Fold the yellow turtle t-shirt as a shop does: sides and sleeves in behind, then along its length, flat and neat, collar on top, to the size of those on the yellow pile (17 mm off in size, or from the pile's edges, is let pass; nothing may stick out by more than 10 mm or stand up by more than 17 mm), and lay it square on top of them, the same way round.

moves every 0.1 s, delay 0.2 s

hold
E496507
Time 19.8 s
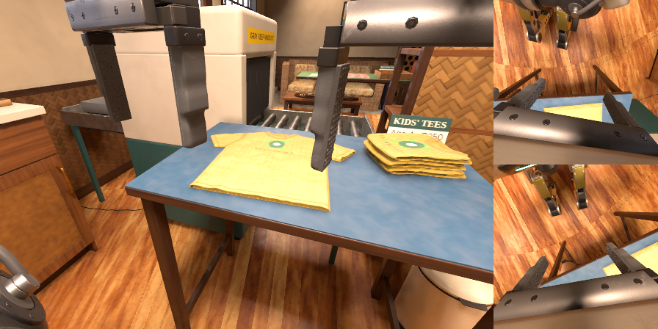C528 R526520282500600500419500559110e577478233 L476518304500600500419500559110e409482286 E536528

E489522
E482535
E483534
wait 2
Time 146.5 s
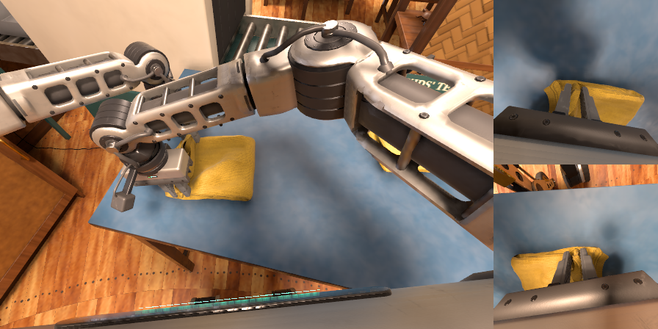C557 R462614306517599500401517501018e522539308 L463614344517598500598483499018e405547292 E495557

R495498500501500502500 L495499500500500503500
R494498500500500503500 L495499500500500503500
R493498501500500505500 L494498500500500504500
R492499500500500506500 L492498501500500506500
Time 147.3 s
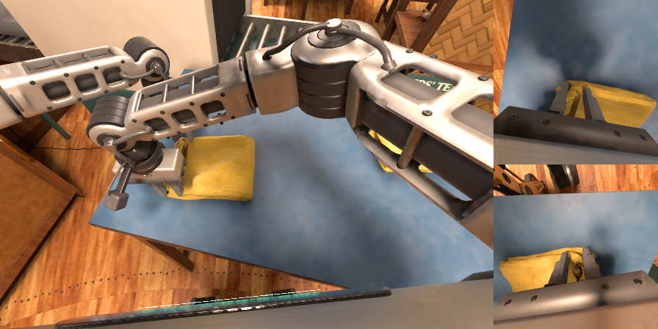C557 R457613306507600500400507501029e523539309 L458613344506600500600494499029e405545293 E495557

R493491500500500505506 L493491500500500505506
R497484500 L498484500
R502478500500500501506 L503478500500500501506
R512473500500500499500 L512473500500500499500
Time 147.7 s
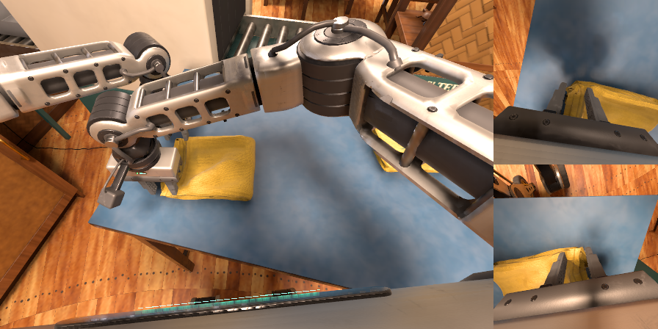C557 R453610306497600500400497501035e525538310 L454610344496600500600504499035e405542294 E495557

R521472500500500498505 L521472500500500498505
R531474500500500498500 L531474500500500498500
R539478499500500498503 L539478499500500498503
R544483499 L544482499
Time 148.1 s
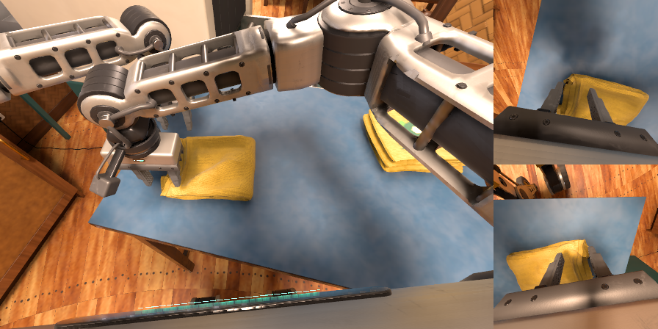C557 R457600306498600501400498501046e529532312 L458600344498600500600502499046e407538296 E495557

R546487499499500499500 L546487499
R545490500 L546490500
R543493499 L543493500
R538496499 L538496499
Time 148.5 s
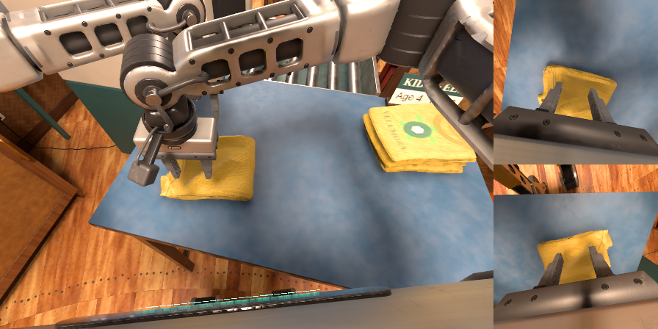C557 R475592306499600501400499501049e546527316 L476592344499600500600501499049e418536301 E495557

R532499500 L533499499
R525500500 L525500500500500499500
R518500500 L518500500
R509500499 L509500500
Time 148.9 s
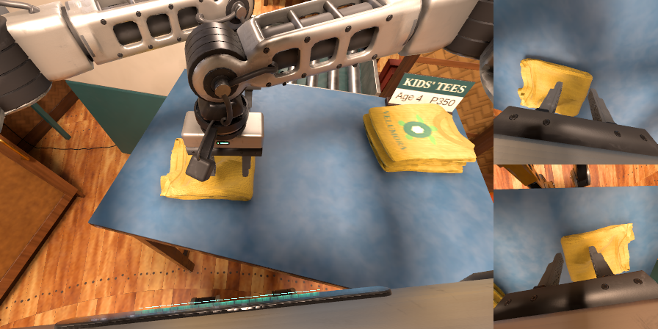C557 R492590306499600500400499501049e563525316 L493590344499600500600501499049e432535305 E495557

R503500500 L503500500
hold
R500500500
R500501500
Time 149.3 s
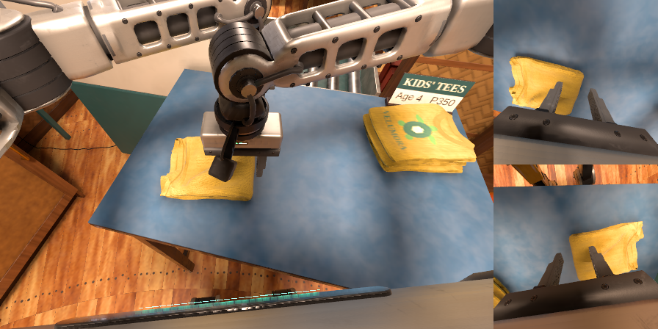C557 R497590306500600500400500501049e568524315 L498590344500600500600500499049e436535306 E495557

R501503500 L501503500500500501500
R502506500500500501500 L503506499500500502500
R503509500500500503500 L504509499500500503500
R503510501500500503500 L504510499500500503500
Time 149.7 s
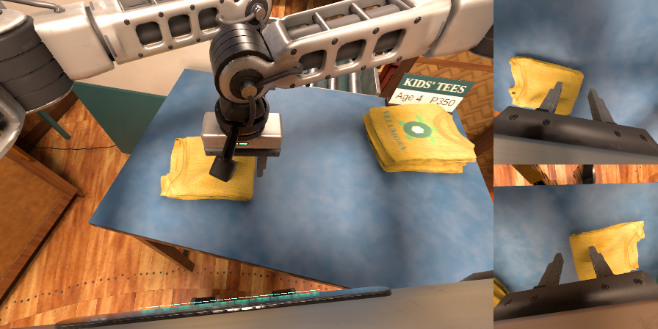C557 R497591306500600500400500501049e568525315 L498591344499600500600501499049e437535306 E495557

R503511501500500503500 L504511499500500503500
R503512500500500504497 L504512499500500503497
R504513500500500504500 L504513499500500504500
R503513501500500504500 L505513499500500504500
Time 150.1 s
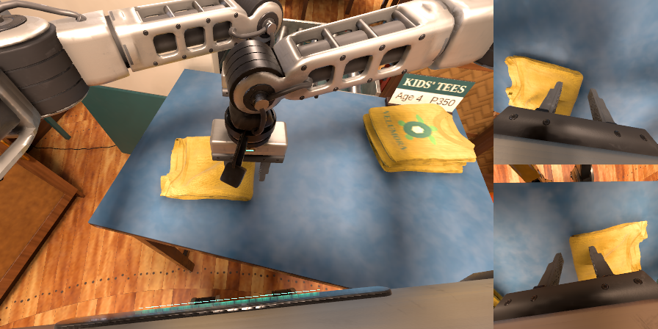C557 R498595306495600500400495501047e571528315 L500595343495600500600505499048e441536306 E495557

R502514501500500504500 L504514499500500504500
R502515501500500504500 L503514499500501504500
R501515501500500504500e507507497 L501514499501501504500
R500514500500500504500 L500514500501500504500
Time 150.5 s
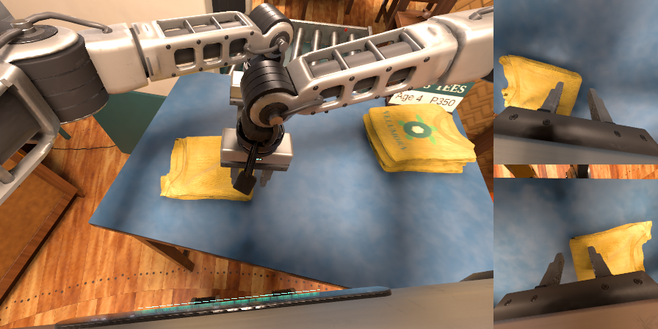C557 R499601306489599500401489501046e575532313 L502601343489599500599511499046e446538305 E495557

R500514500 L500515500
R500515500 L500515500
R500514500 L500513500
R500512500 L500512500
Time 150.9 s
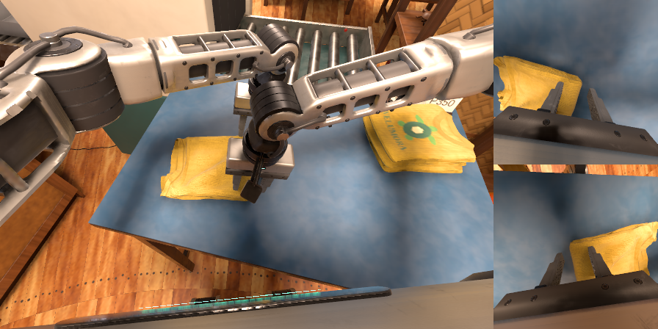C557 R500608307485599500401485501046e578535312 L502608343484599500599516499046e450541305 E495557

R500511500 L500512500
R500511500 L500512500
R500510500 L500510500
R500508500 L500508500
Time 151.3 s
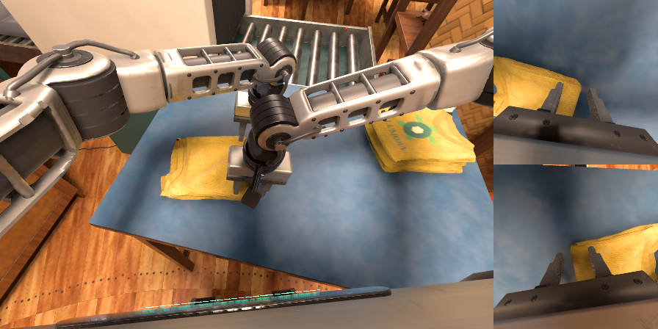C557 R499613307485599500401485501046e577538312 L502613343484599500599516499046e451544304 E495557

R500504500
hold
L500500500
hold
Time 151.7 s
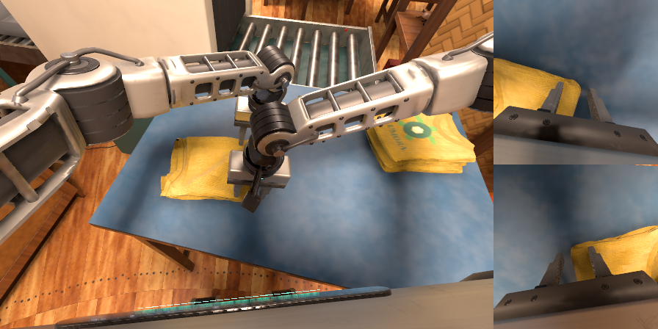C557 R500616307485599500401485501046e577540312 L502616343484599500599516499047e452545303 E495557

hold
R500501500 L500501500
R500502500 L500502500
L500503500
R499501500
R499501500 L499502500
R500502500 L499502500
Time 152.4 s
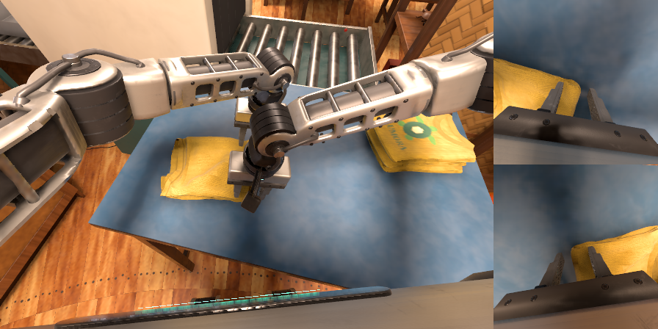C557 R499616307485599500401485501046e577541312 L502617343484599500599516499047e452546303 E495557

hold
R500501500 L500502500
R500501500 L500502500
R500502500 L500502500
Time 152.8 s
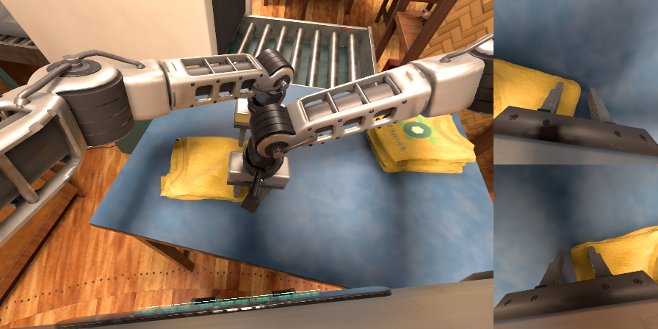C557 R499617307485599500401485501046e577541312 L501617343484599500599516499047e452546303 E495557

R500503500
R499503500 L500502500
L499502500
R500501500500500500496 L499502500500500500496
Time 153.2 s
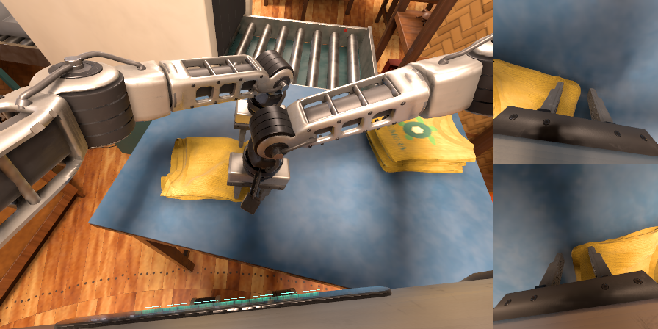C557 R499618306485599500401485501046e576541311 L501618343484599500599516499047e452546303 E495557

R499501500 L499502500
R498501500500500500492 L498502500500500500496
R498501500 L497502500
R498501500500500500495 L497502500500500500495
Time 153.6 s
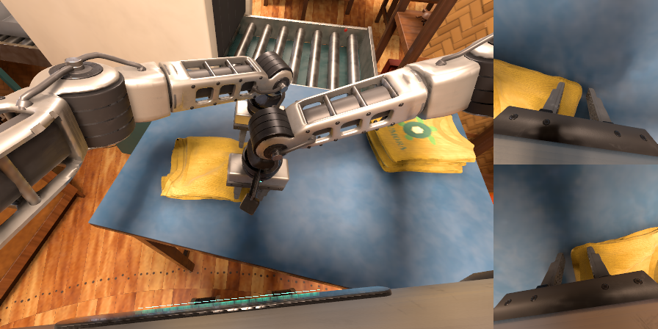C557 R499618307485599500401485501038e576542312 L501618343484599500599516499039e451547303 E495557

R497501500 L497502500
R497502500500500500496 L498502500500500500496
L497502500
R498502500500500500496 L497502500500500500495
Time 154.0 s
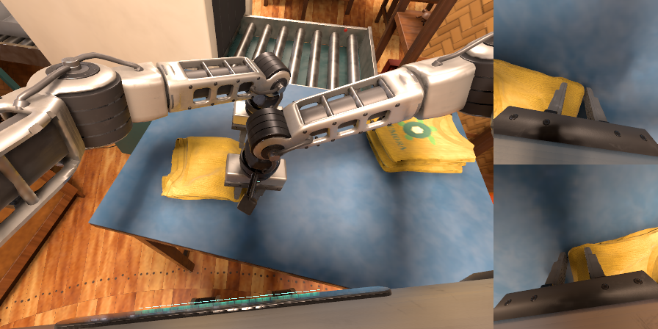C557 R498618307484599500401484501029e575542312 L500618343484599500599516499030e451547303 E495557

R497501500
R498502500500500499495 L498503500499500500496
R498502500 L497503501
R498502500500500500495 L497503500500500499494
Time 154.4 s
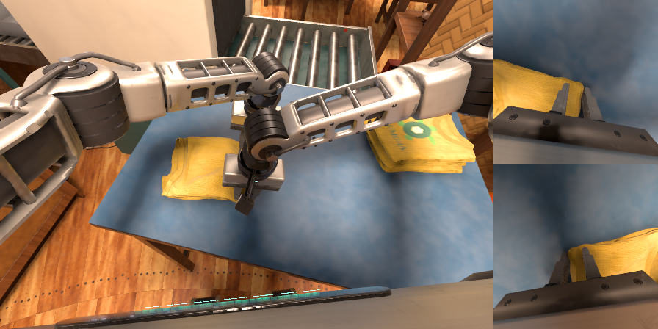C557 R497618307484599501401484501021e574542312 L499618343484599500599516499022e450547303 E495557

R497502500 L496502500
R497502500499500500495 L495503501500500500495
R497502500 L496503501
R498502500499500499493 L496503500500500500493
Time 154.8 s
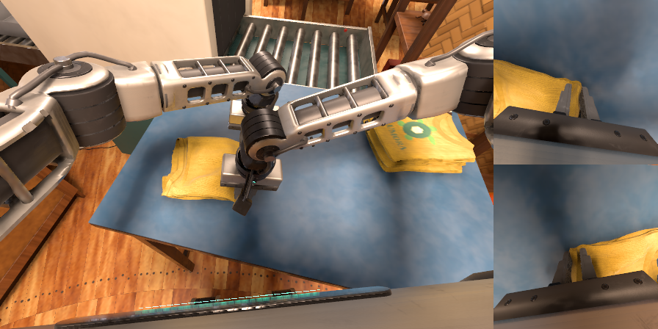C557 R496618307484599501401484501014e573542313 L498618343485599500599515498014e448547304 E495557

R497502500500500499493 L496503500500500500493
L497504501
R499503500 L497503501
hold
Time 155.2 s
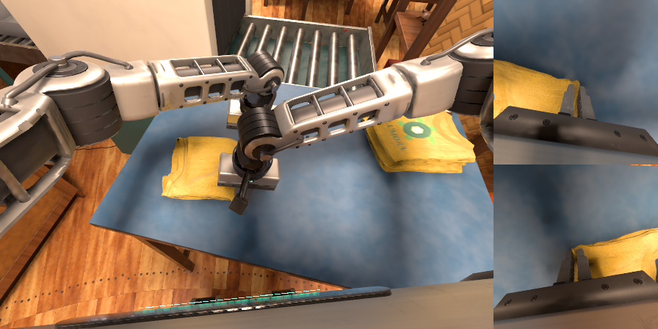C557 R495618307485599501401485501008e572542313 L497618343485599500599515498008e447546304 E495557

hold
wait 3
R498498500 L496499500
R496493500 L495494500501499500500
R495489500 L494490501
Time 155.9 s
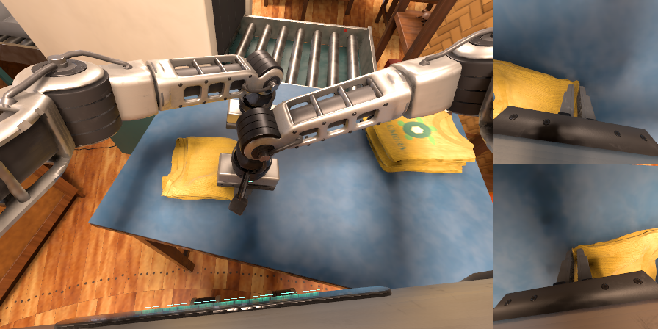C557 R495618307485599501401485501008e572542313 L497618343485599500599515498008e447546304 E495557

R495486500 L495486501
R495485500 L496484500500500499500
R495484500500500499500 L496483500
R495482500500500498500 L495482501500500498500
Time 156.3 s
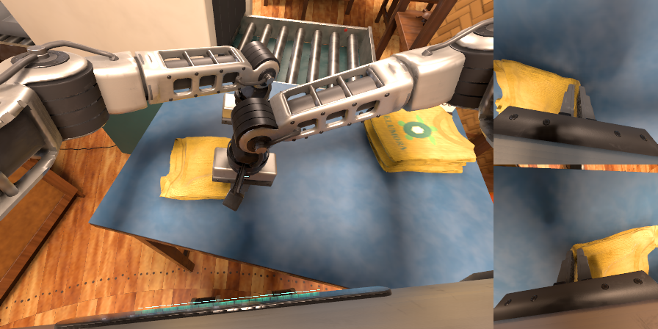C557 R493613307485599501401485501007e571540313 L495613343485599501599515499007e444544304 E495557

R495481500499500498500 L496482501
R496481501499500498500 L496481500500501498500
R497481501500500498500 L497481500
R497480501500500498500 L497480501499500498500
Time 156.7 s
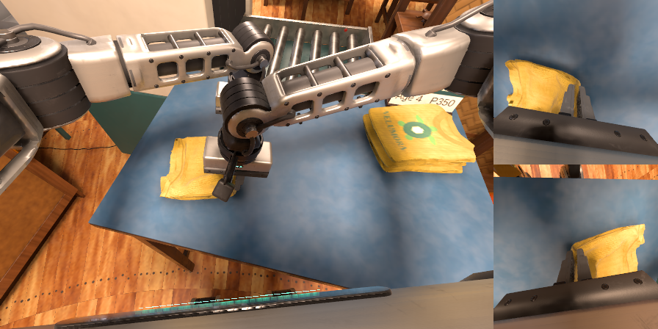C557 R491605307488599500401488501007e568536315 L493605343487599501599513499007e439540305 E495557

R498479501500500498500 L498479501499499497500
R499479501500499497500 L497478501
R499478501500499497500 L497478501500499498500
R499477502499498497500 L497478502500499497500
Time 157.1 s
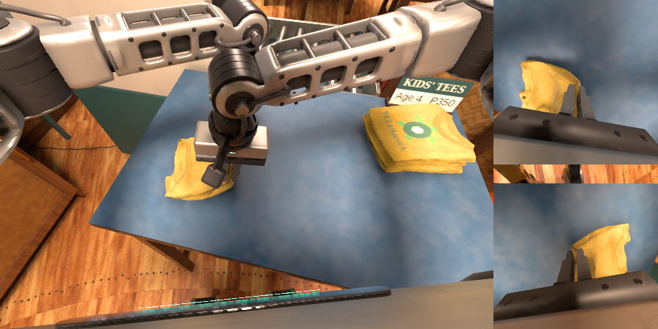C557 R490596307491600500400491501007e566531315 L492596343491600500600509499007e436537305 E495557

R500477502499498497500 L497478503500498496500
R501478502500497496500 L497477502500497496500
R501478503500497496500 L497477502500497496500
R502478503500497496500 L498478503500497496500
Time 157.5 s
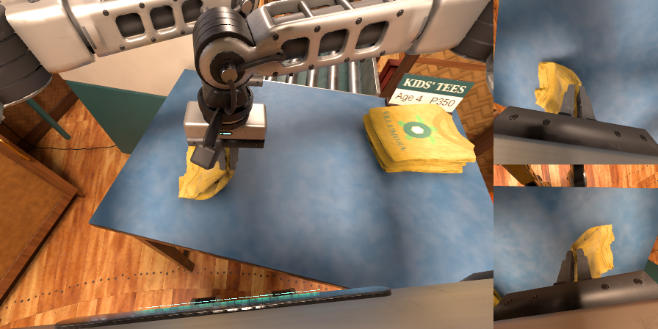C557 R490586308495600499400495499007e564526316 L491587344496600500600504502007e432532305 E495557

R502478503500497495500 L497479503499497496500
R503480503500496495500 L498479503500496496500
R503480503500496496500 L498480503500496496500
R505481504501496496500 L499481504500496495500
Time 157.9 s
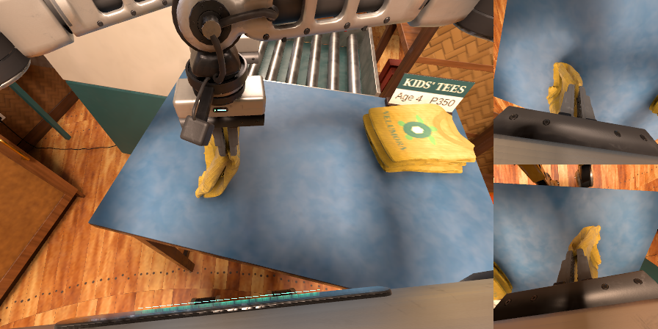C557 R490577309502600499400502494007e562520316 L489577345502600500600498506007e429529305 E495557

R506481505501495495500 L499481504500495495500
R506481506501494495500 L499481505501494495500
R507481506501493495500 L499481505501493495500
R508482507501493494500 L499482505501493495500
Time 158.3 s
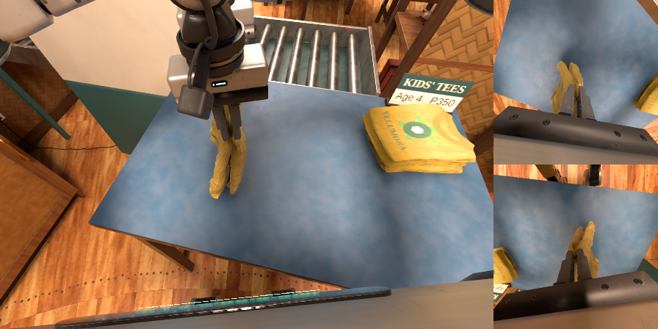C557 R493569311509600501401509487007e560514315 L489569347508600501599491513007e427526304 E495557

R509484507501493494500 L499483506502493495500
R509485507502493495500e500488497 L499485506502493495500
R509486508502493495500e501482495 L500487505502492494500
R509488508502492494500e500477493 L499489505502492494500
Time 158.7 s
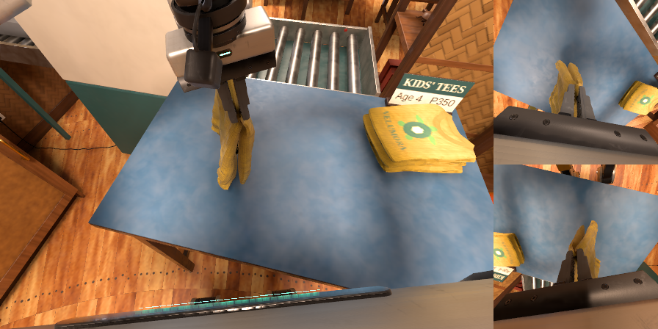C557 R496561314516599504404517477007e559510314 L488561349516599504596484523007e424523304 E495557

R508490508502492494500e500477492 L499490505503493495500
R509491508503492495500e500479492 L499491505503493495500
R509492508503492495500e501485494 L499491505503492495500
R509493508503493495500e501490496 L499492504503492495500
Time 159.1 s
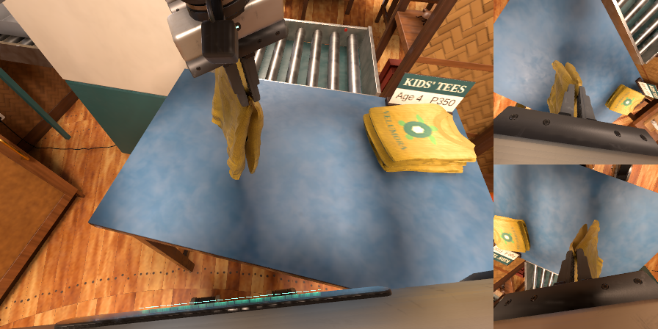C557 R500556317523597509409525467007e559501312 L488556351523597510591475532007e421522303 E495557

R508494509503493495500e501488495 L499493504503492495500
R509494509504492495500e501485493 L499495504503492495500
R509494508504492495500e502487493 L500495504503492495500
R508495508504492496500 L499496504504493495500
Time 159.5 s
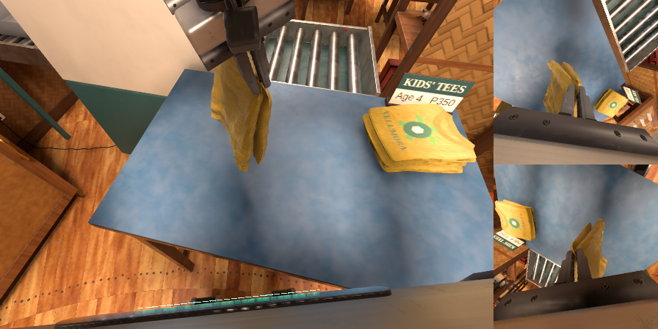C557 R504553321529594517415533459007e560495309 L488553353528594517585467542007e418522302 E495557

R508496509503493496500 L499496503504493496500
R508497508503493496500 L500497503503493496500
R507497508504493496500 L500497503503493496500
R506498507504494497500 L500498502503494497500
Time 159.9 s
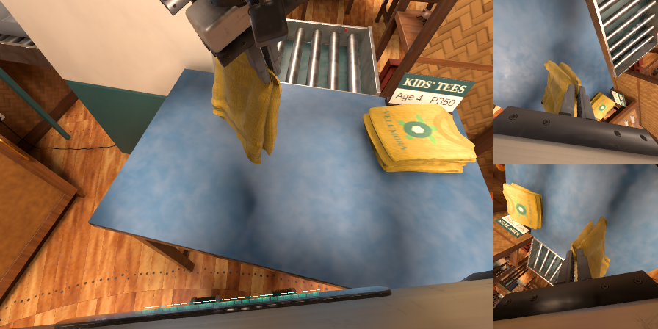C557 R507551325532591525423540451007e561491307 L487551354532591526577459549007e414523300 E495557

R505498506503495497500 L500498502503495497500
R503499504 L500499502502497498500
hold
hold
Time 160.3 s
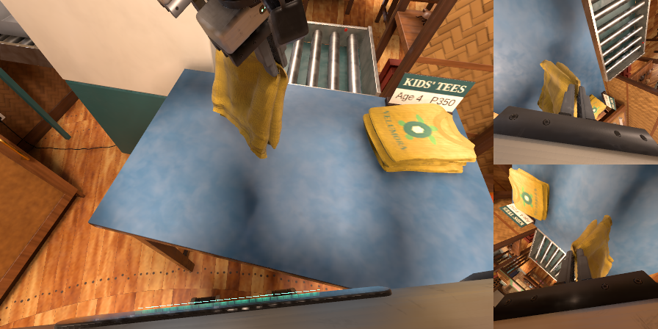C557 R510550328534588532429546447007e562491307 L487550355534588532571454553007e412523299 E495557

hold
hold
hold
R500500500500499500500
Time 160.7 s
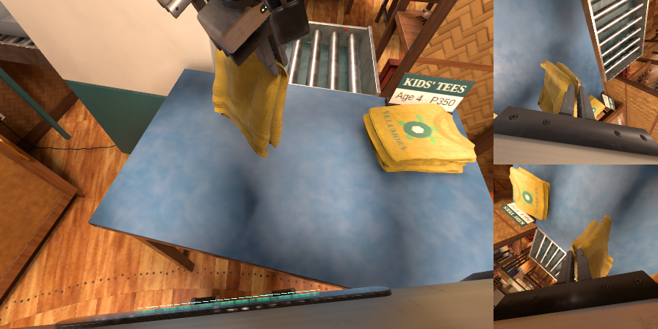C557 R510550328534588532429546447007e562491307 L487550356534588533571453553007e412524299 E495557

hold
hold
hold
hold
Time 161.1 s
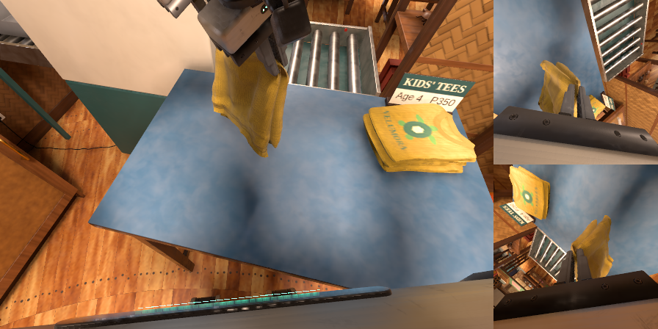C557 R510550328534588532429546447007e563491307 L487550356534588532571453553007e412523299 E495557

hold
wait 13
B495500500
B483500500
L500499498 B468500500
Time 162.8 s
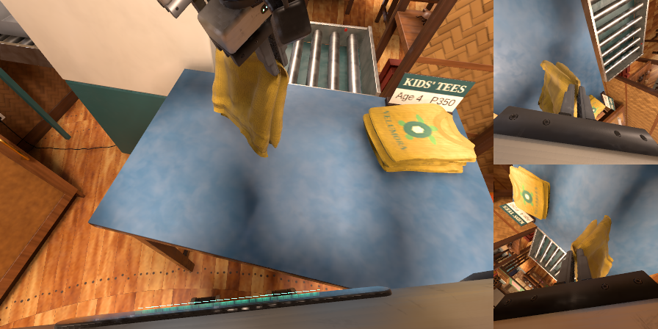C557 R510550328534588532429546447007e563491307 L487550356534588532571453553007e412523299 E495557

R501498496 B455500500
B446500500
B441500500
B441500500
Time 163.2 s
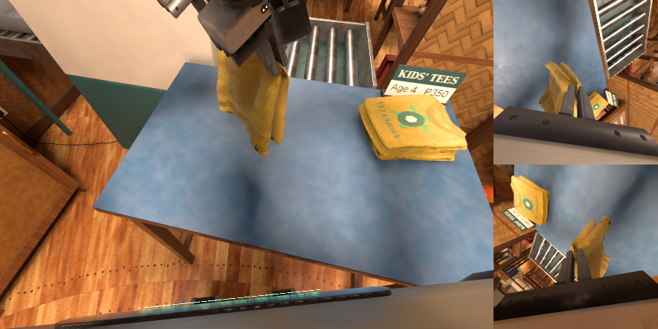C557 R510550328534589532429546446007e563491303 L487550355534588532571453553007e412523296 E495557

B445500501
B454500501
B466500500
B481500500
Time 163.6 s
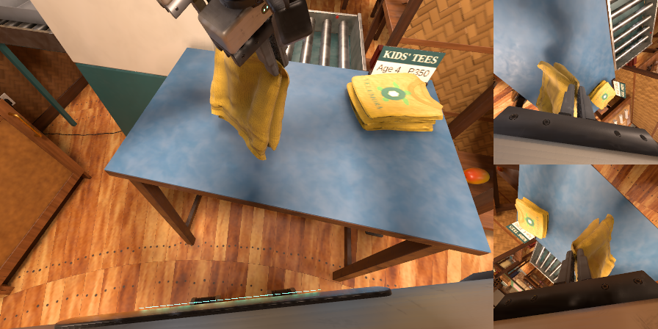C557 R510550328534588532429546447007e563491307 L487550355534588533571453553007e411524300 E495557

B495500498
B501500490
B502500478
B500500466
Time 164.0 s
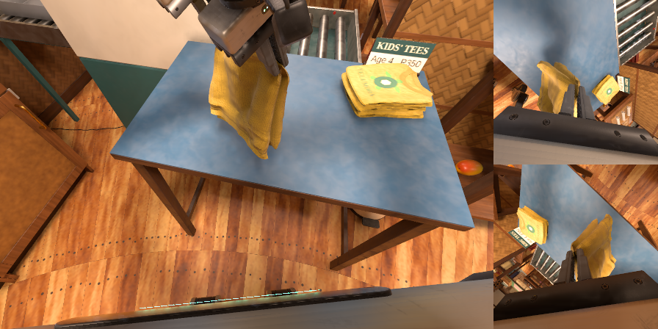C557 R510550328534588533429547447007e563491307 L487550355534588533571453553007e411524300 E495557

L502499499 B500500455
R501500500 B499500445
B499500436
R501500500500501500500 L501500500 B500500430
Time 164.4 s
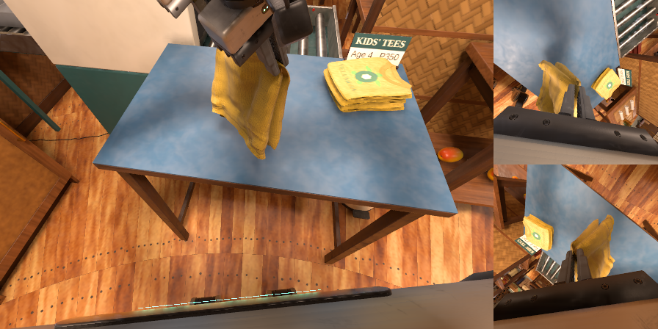C557 R510550328534588532429546447007e563491307 L487550355534588532571453553007e412524299 E495557

B500500425
B500500423
B500500422
L501499499 B500500423
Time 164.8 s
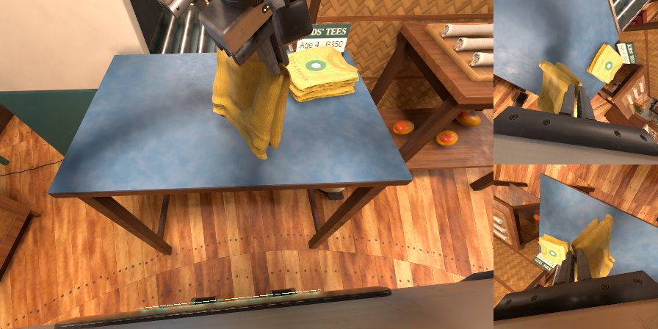C557 R510550328534589532429546447007e563491307 L488550356534588532571453553007e412523299 E495557

B500500426
B500500431
B500500438
L499500500 B500500447
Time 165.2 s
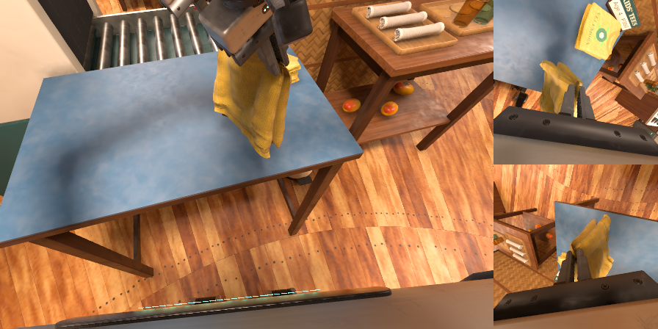C557 R510550328534589532429546447007e563491307 L488550355534588532571454553007e412523299 E495557

B500500457
B500500468
L499500500 B500500480
R499500500 L498500500
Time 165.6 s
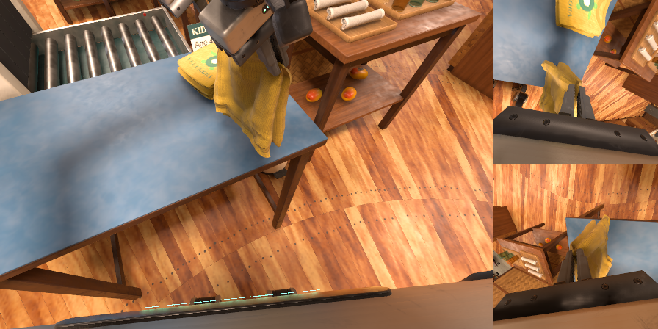C557 R510550328534589532429546447007e563491307 L488550355534588532571453553007e412523299 E495557

R498500500 B508500501
B521500507
L500501502500500500500 B537500512
B549500516
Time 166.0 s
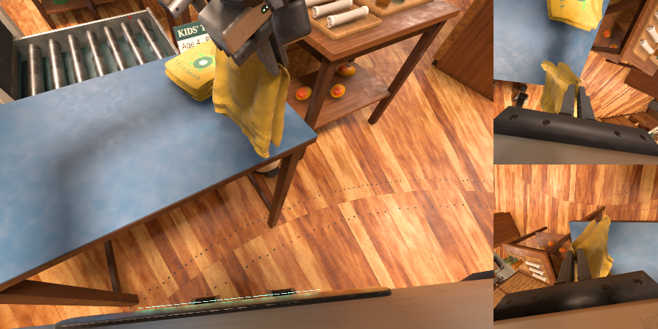C557 R510550328534588532429547447007e562491309 L487550356534588533571453553007e411524301 E495557

B557501518
B559501519
B558501519
B552501517
